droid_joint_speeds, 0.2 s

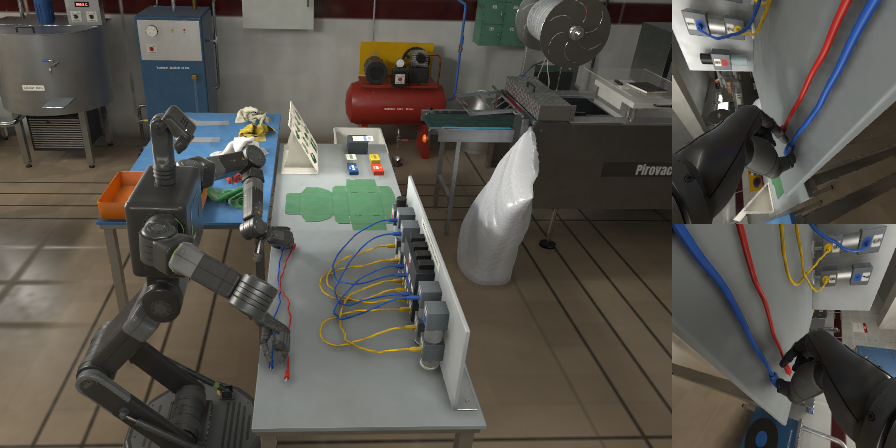R joints 87 38 -134 133 26 -110 94, 325 -287 18, -2 -70 -72, 100 -1 -1, 8, tips 10 30 123, 15 63 125, 6 44 74, -10 41 66, -22 40 59. L joints 79 58 -126 133 11 -102 77, 329 353 14, -1 69 -72, -100 0 1, 10, tips 15 -29 124, 15 -63 125, 6 -44 74, -10 -40 66, -21 -39 60. Torso joints 306. Base. Camera 406 -1601 1181, 6 88 -48, 100 -5 3

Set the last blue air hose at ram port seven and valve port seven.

[-0.04, -0.01, -0.01, -0.05, -0.02, 0.02, 0.02, 0.90, 0.000, 0.000, 0.000, 0.000, 0.000, 0.000, 0.000, 0.000, 0.000, 0.000, 0.000, 0.000, 0.004, -0.005, 0.005, -0.18, 0.01, 0.14, -0.05, -0.10, -0.01, -0.04, 0.90, 0.000, 0.000, 0.000, 0.000, 0.000, 0.000, 0.000, 0.000, 0.000, 0.000, 0.000, 0.000, 0.000, 0.000, 0.000, 0.002, 0.000, 0.000, 0.00]
